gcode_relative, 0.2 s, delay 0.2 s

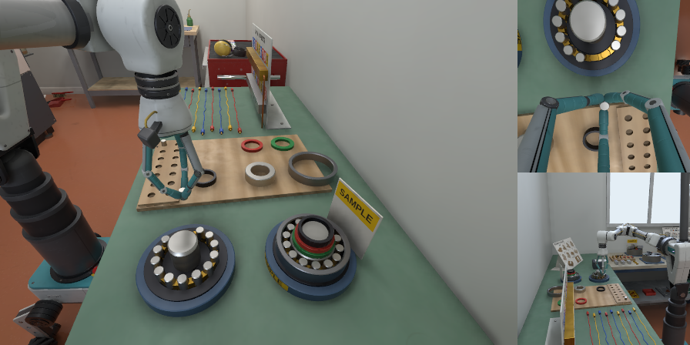R 527 -208 942, 0 1 -100, -87 49 1, 10, tips 0 -6 199, 6 4 200, -18 10 201. Base. Camera 657 -576 1270, 5 80 -60, 100 -4 3

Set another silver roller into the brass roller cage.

G91 G1 X3.0 Y-9.7 Z-12.4 A0.0 B0.3 C0.2 S0.0
